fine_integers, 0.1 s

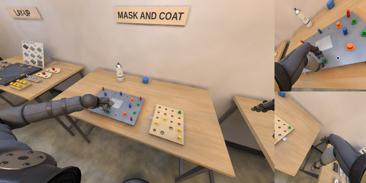R 460 -370 278, 0 0 -100, 100 0 0, 96, tips 15 -12 123, 21 106 124, 4 106 125, -13 107 122, -28 104 102. L 464 352 61, 1 -1 -100, -98 -22 -1, 18, tips 16 -30 125, 23 -63 125, 6 -63 125, -10 -41 59, -22 -40 53. Base. Head 18 41. Camera 130 26 594, 72 23 -66, 31 -95 0
46014,-37020,27831,-22216,-22212,-3,9600,1496,-1203,12307,2111,10564,12424,395,10632,12533,-1254,10667,12163,-2815,10435,10223,46369,35156,6138,-24505,19642,-146,1821,1551,-2971,12459,2346,-6266,12477,619,-6316,12480,-986,-4125,5859,-2202,-4028,5338,0,0,0,3110,7211

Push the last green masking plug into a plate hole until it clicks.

46028,-37042,27751,-22213,-22208,4,9600,1492,-1200,12307,2112,10562,12425,393,10631,12533,-1256,10666,12164,-2816,10434,10224,47021,33158,9426,-24334,19857,-145,1929,1564,-2843,12428,2347,-6317,12483,619,-6449,12486,-991,-4051,6332,-2089,-3930,5735,-3,0,-1,3113,7211
